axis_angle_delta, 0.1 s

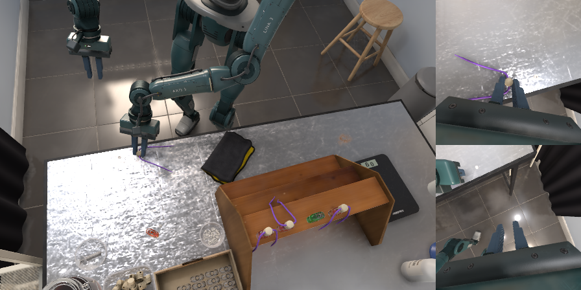R 458 -176 149, 29 10 -95, 55 -83 8, 20. L 558 51 21, 44 16 -88, 34 -94 0, 16. Camera 817 407 883, -43 -16 -89, -51 85 10

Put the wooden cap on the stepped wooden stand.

right position: 0.0 0.0 0.0
left position: -0.5 0.1 2.9; rotation: 0.53 0.16 -0.84 0.1; gripper: 0.0
